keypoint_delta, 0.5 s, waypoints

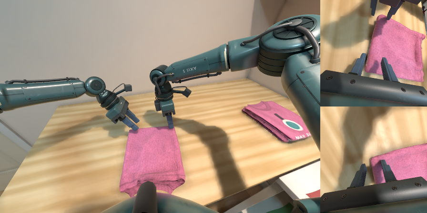R 44 369 351, 20 97 -14, 8 -16 -98, 39. L -104 364 336, 60 80 -8, 9 -17 -98, 41. Base. Camera 1203, 0 63 78, 100 0 0

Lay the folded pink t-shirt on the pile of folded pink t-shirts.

R500528500500501500500501500 L501530499498501506499499497 B500500500
